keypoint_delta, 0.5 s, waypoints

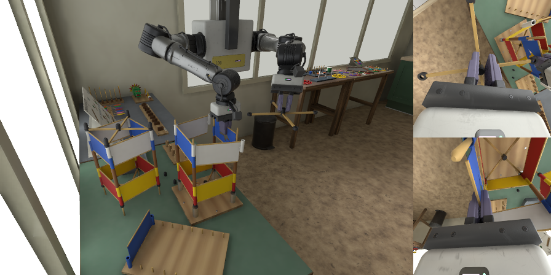R 63 380 746, 0 100 0, -89 0 -45, 2. L 253 285 715, -11 88 -46, -97 -1 23, 14. Camera 676, 0 48 87, 100 1 0

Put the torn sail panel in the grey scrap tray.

R495380504496501498503501503 L500500500514500496486500503
